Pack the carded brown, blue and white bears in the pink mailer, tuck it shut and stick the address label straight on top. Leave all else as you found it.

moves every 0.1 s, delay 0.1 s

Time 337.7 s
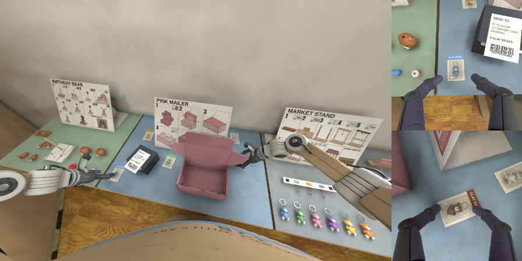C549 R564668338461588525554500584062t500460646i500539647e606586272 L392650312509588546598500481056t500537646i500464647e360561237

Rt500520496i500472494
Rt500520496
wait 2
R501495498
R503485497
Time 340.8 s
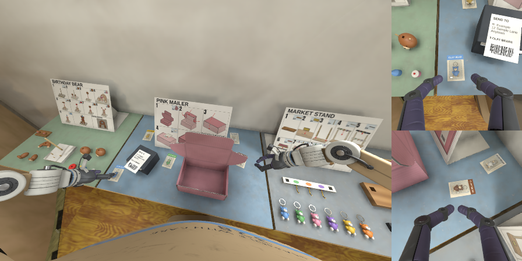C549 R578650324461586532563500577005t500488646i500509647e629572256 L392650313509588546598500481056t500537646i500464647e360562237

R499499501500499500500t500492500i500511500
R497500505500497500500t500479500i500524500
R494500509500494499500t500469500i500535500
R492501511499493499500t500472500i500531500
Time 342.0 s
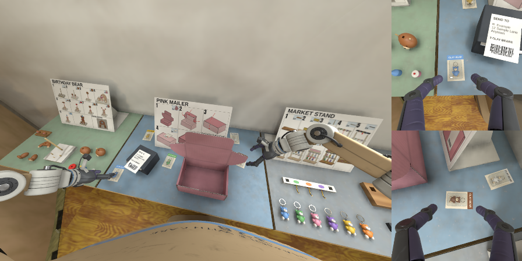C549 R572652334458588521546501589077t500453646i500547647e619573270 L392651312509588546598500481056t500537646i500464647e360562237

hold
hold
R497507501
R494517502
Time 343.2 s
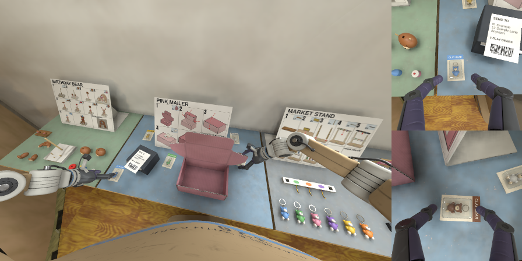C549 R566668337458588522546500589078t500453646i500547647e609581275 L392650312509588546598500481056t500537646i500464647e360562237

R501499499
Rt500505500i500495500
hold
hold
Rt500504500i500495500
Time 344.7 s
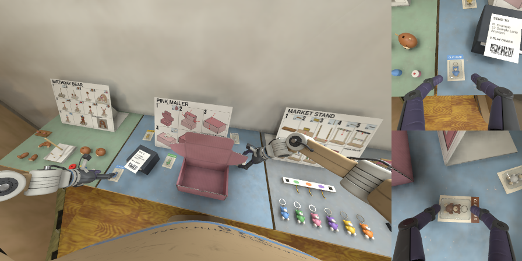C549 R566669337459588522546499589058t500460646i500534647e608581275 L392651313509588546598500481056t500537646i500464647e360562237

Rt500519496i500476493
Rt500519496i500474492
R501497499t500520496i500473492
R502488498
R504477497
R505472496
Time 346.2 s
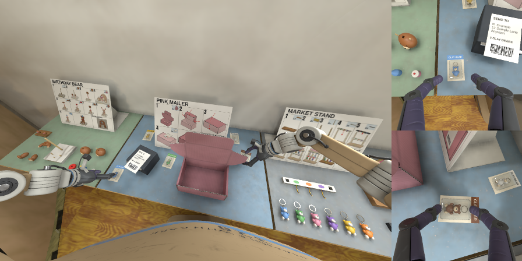C549 R568658336459588522546499589053t500463646i500532646e614577273 L392650312509588546598500481056t500537646i500464647e360562237

Re504486508
R501498499e503488507
R509495496e507489502
R520491492e513489494
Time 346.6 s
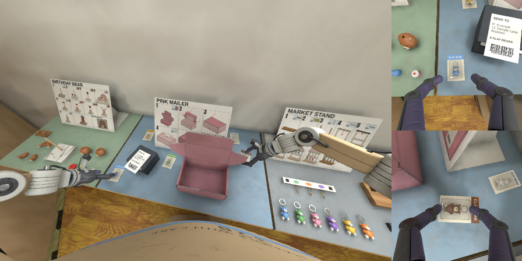C549 R568658336459588522546499589053t500463646i500532646e616572275 L392651312509588546598500481056t500537646i500464647e360562237

R528487481500500502500
R531484469501501503500
R521485457503504508500
R505487450506507513500
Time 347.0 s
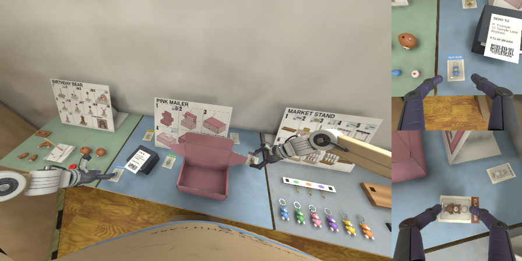C549 R577653329457588523547499589053t500463646i500532646e625567267 L392651312509588546598500481056t500537646i500464647e360562237

R491489447509511517500
R483489449512515519500
R477488457511520516500
R473487465509524511500
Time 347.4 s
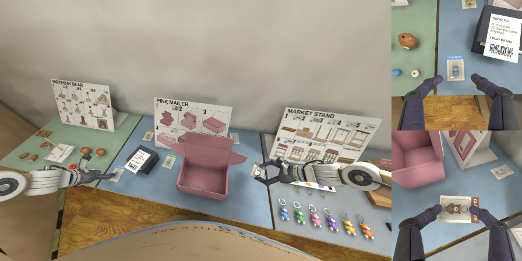C549 R575649310446575539559500581053t500463646i500532646e637563244 L392651313509588546598500481056t500537646i500464647e360562238

R470488477504527504500
R468489486498528498500e489528495
R464490494492528495500
R462491500489526493500
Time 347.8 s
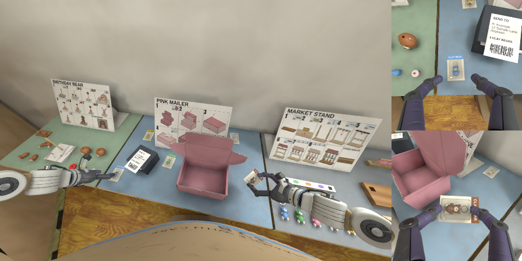C549 R564644301459568561583501555053t500463646i500532646e636567236 L392651313509588546598500481056t500537646i500464647e360562238

R462493503488523494500e456560521
R463495503487518496500e453546541
R464497505488515497500e454527559
R460498509489514497500e445524556
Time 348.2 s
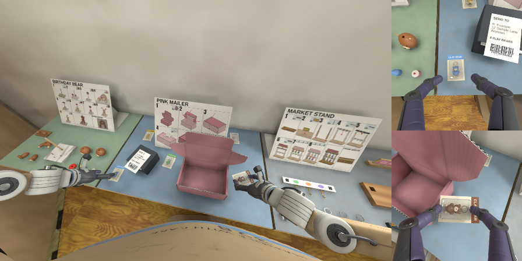C549 R550641301483580557596501527053t500463646i500532646e622587245 L392651313509588546598500481056t500537646i500464647e361562238

R453499512489514497500e433528541
R447503511490513498500
R446507511493512499500
R451515511496509500500
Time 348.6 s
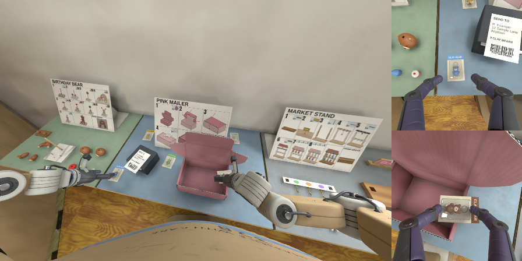C549 R532642305496589546600501507053t500463646i500532646e597598263 L392651313509588546598500481056t500537646i500464647e361562237

R456525510
R468531507500501500500
R479532505
R489529502501500501500
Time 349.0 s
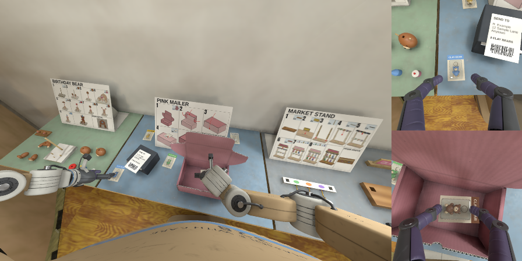C549 R514652310501590543600500498053t500463646i500532646e575603263 L393651313509588546598500481056t500537646i500464647e361562237

R495526500
R498522500
R499521500
R499514499
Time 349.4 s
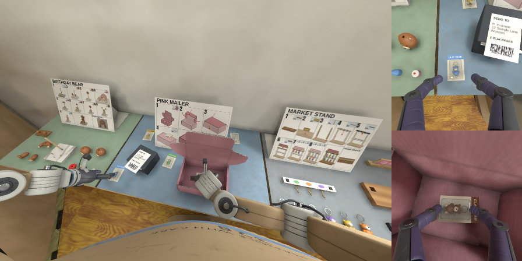C549 R510663311501590543600500498053t500463646i500532646e569606257 L393650313509588546598500481056t500537646i500464647e361562238

R500506499
hold
hold
Rt500518496i500474493
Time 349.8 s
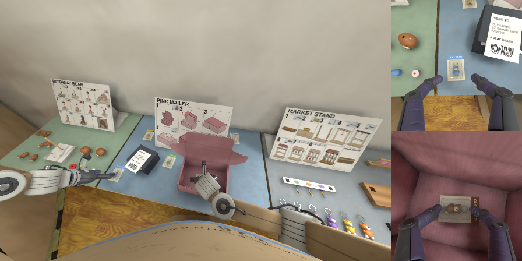C549 R510667311500590543600500498053t500463646i500532646e568607255 L393651313509588546598500481056t500537646i500464647e361562238

Rt500509499i500487498
Rt500499500i500500501
Rt500498500i500502500
Rt500496500i500504500
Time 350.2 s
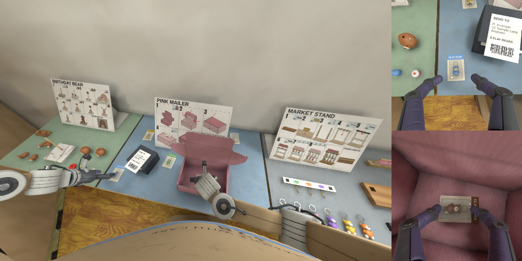C549 R510667311500590543600501498056t500461646i500534647e568607255 L393651313509588546598500481056t500537646i500464647e361562238

Rt500497500i500503499
hold
Rt500501500i500503500
Rt500501500i500503500
R502491498
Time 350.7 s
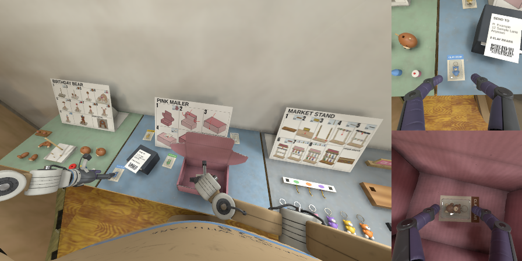C549 R510667311500590543600501498063t500458646i500538646e568607255 L393651313509588546598500481056t500537646i500464647e361562238

R503478498t500501500i500499500
R508464497t500503500i500496500
R514455496t500509500i500487499
R525455494501499500500t500504500i500495500
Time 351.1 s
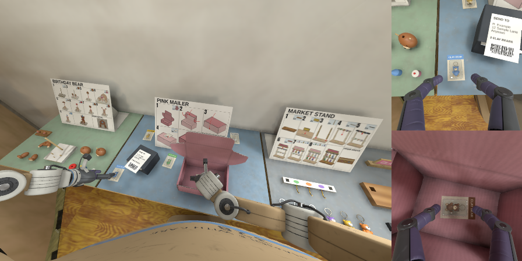C549 R511659311500590544600501498062t500460646i500538646e571605259 L393651313509588546598500481056t500537646i500464647e361562238

R537461494502498499500t500510499i500486498
R547471493504495499500t500498500i500505501e553484507
R553482493506493500500e561484492
R551491494507492501500e559485482
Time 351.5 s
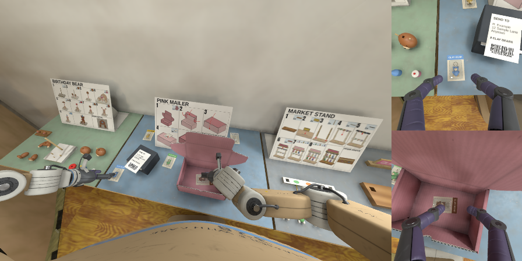C549 R524644308498588547600501502043t500468645i500528646e589598267 L393651313509588546598499481056t500537646i500464647e361562237

R546496496507491501500
R540498497507491502500
R528496499507492502500e521510433
R522498501507495501500e504514426
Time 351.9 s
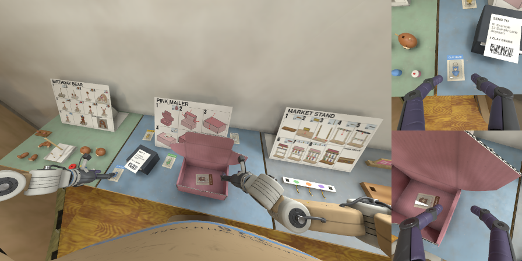C549 R540641307492584553599502513056t500464646i500536647e609595253 L392650313509588546598500481056t500537646i500464647e360562237

R521499503506496500500e495511434
R522501501505497500500e495505446
R521501501504497501500e501498465
R519501500503496501500e507494478
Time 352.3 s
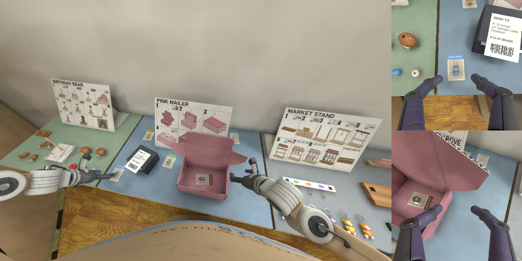C549 R550641308486579560598501521056t500463646i500536647e609600228 L392651313509588546598500481056t500537646i500464647e361562238

R518500500503496501500e513490488
R521500502505495501500
R533502509508492503500
R544503517510490504500
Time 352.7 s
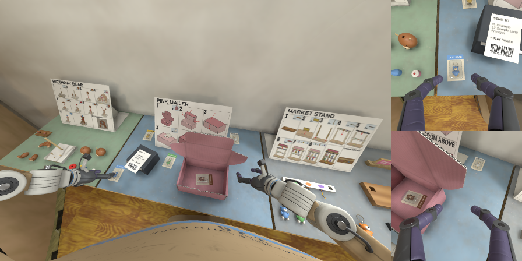C549 R558641309481576563596501527056t500463646i500536647e614595221 L392651313509588546598500481056t500537646i500464647e361562238

R545502529508492504500
R536503539504498502500
R521503548500504500500
R509503552497507498500
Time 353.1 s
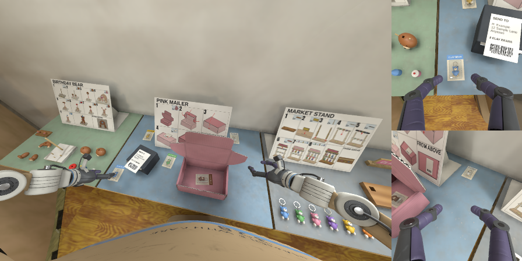C549 R572643317472568567593502536056t500463646i500536647e624586225 L392650313509588546598500481056t500537646i500464647e360562238

R499503554496508498500
R493503553496508498500
R487503553496507498500
R484504552497505498500e466507552
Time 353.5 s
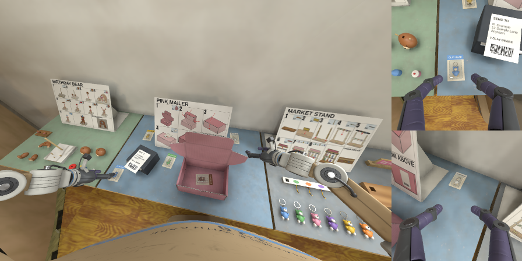C549 R575645342480572567596502526056t500463646i500536647e615593243 L392651313509588546598500481056t500537646i500464647e360562238

R482508550e467502548
R484513544e469499540
R488518530e474499528
R494518517
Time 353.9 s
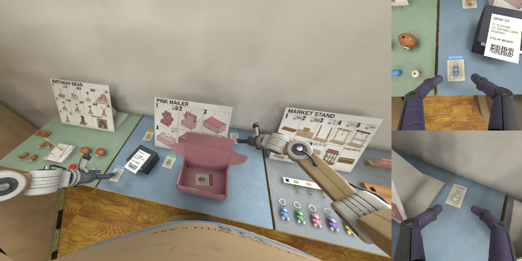C549 R568649362484574565598501522056t500463646i500536647e602595263 L392650313509588546598500481056t500537646i500464647e361562237

R498511506
hold
hold
hold
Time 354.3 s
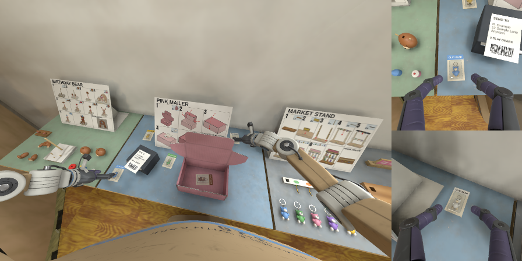C549 R566654367484574566598501522056t500463646i500536647e597595267 L392650312509588546598500481056t500537646i500464647e360561237

R501499499501500500500
L501501500
L501510503
L501519507
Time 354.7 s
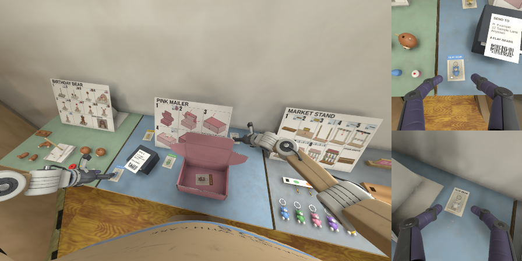C549 R566654367485573566598501522056t500463646i500536647e597595267 L392651313509588546598500481056t500537646i500464647e361562237

L501525510
L502526511
L502523509
L502518507501499501500
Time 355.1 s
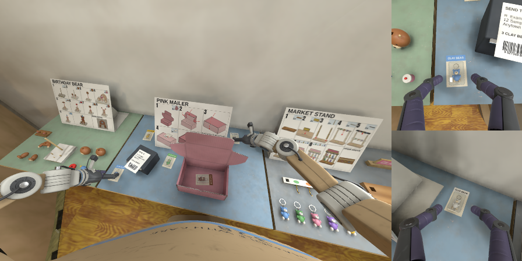C549 R567654367485573566598501522056t500463646i500536647e598595267 L392661317510588546598499481056t500537646i500464647e366573238

L502515505
L502513504
hold
hold
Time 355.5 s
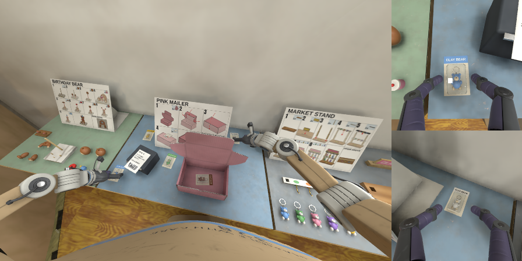C549 R566654367485573566598501522056t500463646i500536647e597595267 L393668319509588546598500481056t500537646i500464647e370580239

hold
Lt500495500i500505500
hold
Lt500495500i500505500
Lt500494500i500505500
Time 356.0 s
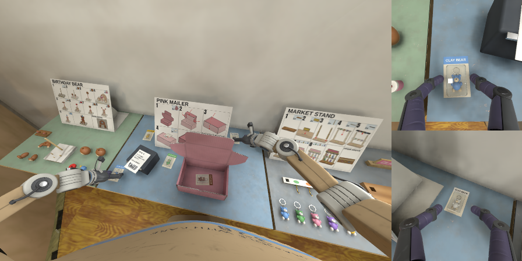C549 R567654367485573566598501522056t500463646i500536647e597595267 L393669320509588546598500482049t500533646i500467647e370580240

L501499499t500495500i500505500
Lt500494500i500505500
Lt500494500i500505500
Lt500495498i500508498
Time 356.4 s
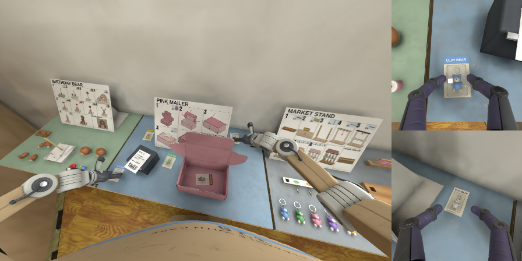C549 R566654367485573566598501522056t500463646i500536647e597595267 L393669320508588546598500482039t500527646i500472647e370581240

Lt500489496i500518494
Lt500486495i500524492
L500495498t500492498i500515496
L500485496t500494498i500513496
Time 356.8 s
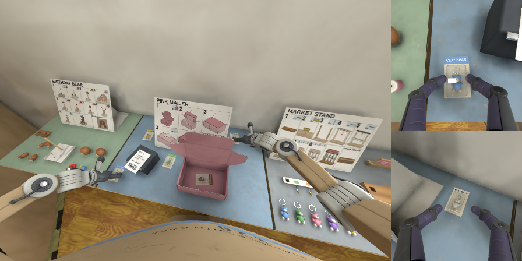C549 R566654367485573566598501522056t500463646i500536647e597595267 L393669320508588546598500482037t500525646i500472647e370581240

L500476495
L500472494t500493498i500514496
L500476495t500491498i500516495
L500484497t500493498i500513496
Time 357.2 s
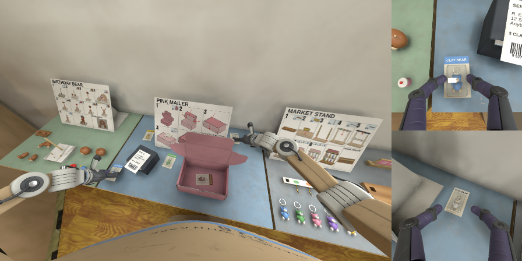C549 R566654367485573566598501522056t500463646i500536647e597595267 L393661318508588546598500482037t500526646i500472647e367575238

Lt500492498i500515496
Lt500493498i500513496
hold
L500495498501501501500
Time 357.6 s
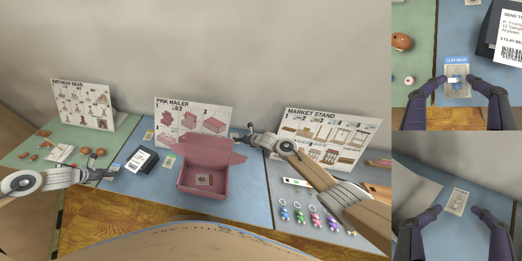C549 R567654367485573566598501522056t500463646i500536647e597595267 L392658318509588546598500482037t500526646i500472647e365572238

L499483494505504503500
L502471490509508504500e484465491
L513462487512512503500i500514496e483456492
L528462487514514498500t500491498i500516495e486457496
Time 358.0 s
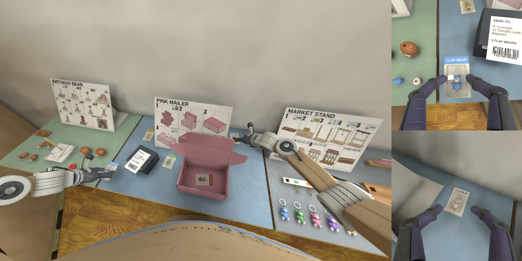C549 R567654367485573566598501522056t500463646i500536647e598595267 L393650315509585553597506475037t500526646i500472647e362565236

L543471487513512490500t500489497i500519494
R501499499 L550485489510508483500t500487497i500522493
L554495492507503479500t500486496i500525491
L556501494504501478500t500484495i500527490
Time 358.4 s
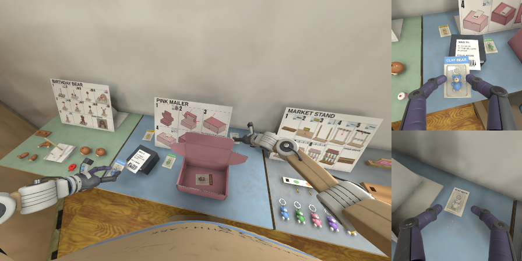C549 R567654367485573566598501522056t500463646i500536647e597595267 L410641311529573562592496462037t500525646i500472647e359556233

L557503497501502480500t500483494
L557502499499504484500
L557499499499509489500
L559496498500512493500
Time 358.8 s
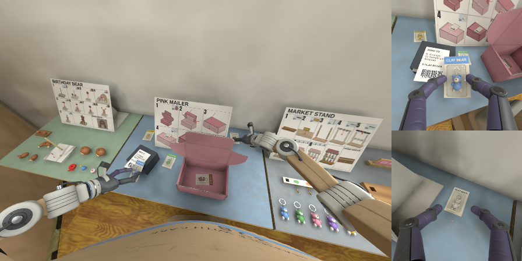C549 R567654367485573566598501522056t500463646i500536647e598595267 L433642310548563562587474459036t500525645i500472647e366573227

L558496498501512497500
L558496499500508500500
L558497503499502503500
L558495506497496506500
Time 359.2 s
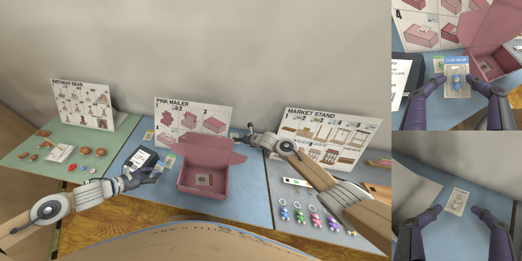C549 R567654367485573566598500522056t500463646i500536647e597595267 L457641310557561555580471448036t500525645i500472647e375586231

L559493506496492509500e560544517
L556491504494490511500e569540516
L547492500493491511500e561528519
L538495497493493510500e541513539
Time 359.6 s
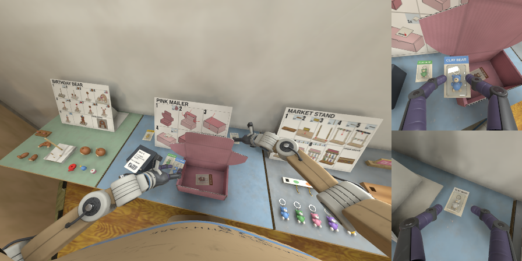C549 R566654367485573566598501522056t500463646i500536647e597595267 L479639312543571556589479459036t500525645i500472647e397604237

L532498495493495509500e524497567
L530505495493494510500e526489577
L536515496491494512500e547492558
L541524496490495512500e562500524
